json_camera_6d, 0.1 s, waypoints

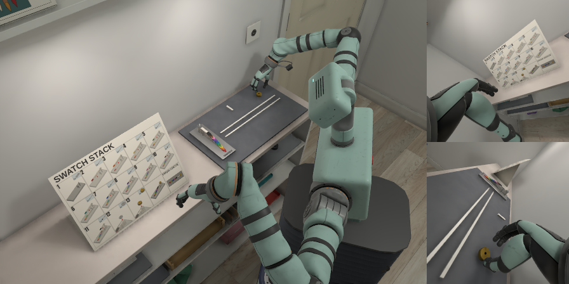R 215 -249 1731, 0 66 75, -88 35 -32, 34, tips 13 16 105, 20 63 105, 5 62 105. L -35 171 994, 0 67 75, 96 22 -19, 81, tips 13 10 103, 18 -89 104, 3 -90 105. Base. Camera 1184, 0 -67 -75
{"right": {"position": [0.215, -0.249, 1.731], "rotation": [0.474, 0.659, -0.584, -0.880, 0.352, -0.317], "gripper": 0.034, "thumb": [0.013, 0.016, 0.105], "index": [0.020, 0.063, 0.105], "middle": [0.005, 0.062, 0.105]}, "left": {"position": [-0.035, 0.171, 0.994], "rotation": [0.287, -0.713, 0.639, 0.958, 0.216, -0.190], "gripper": 0.081, "thumb": [0.013, 0.010, 0.103], "index": [0.018, -0.089, 0.104], "middle": [0.003, -0.090, 0.105]}, "base": [0.000, 0.000, 0.000]}

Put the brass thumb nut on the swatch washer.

{"right": {"position": [0.213, -0.227, 1.755], "rotation": [0.477, 0.655, -0.586, -0.879, 0.354, -0.319], "gripper": 0.034, "thumb": [0.013, 0.016, 0.105], "index": [0.020, 0.063, 0.105], "middle": [0.005, 0.062, 0.105]}, "left": {"position": [-0.035, 0.171, 0.994], "rotation": [0.287, -0.714, 0.639, 0.958, 0.216, -0.189], "gripper": 0.081, "thumb": [0.013, 0.010, 0.103], "index": [0.018, -0.089, 0.104], "middle": [0.003, -0.090, 0.105]}, "base": [0.000, 0.000, 0.000]}
